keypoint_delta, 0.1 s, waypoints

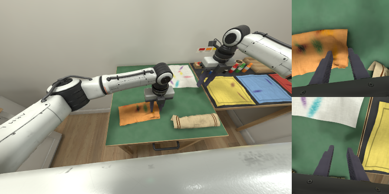R 333 420 395, 0 100 1, 100 0 8, 34. L 58 493 270, 0 100 0, 99 0 15, 40. Base. Head -6 54. Camera 1322, 0 81 58, 100 0 0

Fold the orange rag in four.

R500500500500500500500500500 L502513501500500499500500499 B500500500 E499500
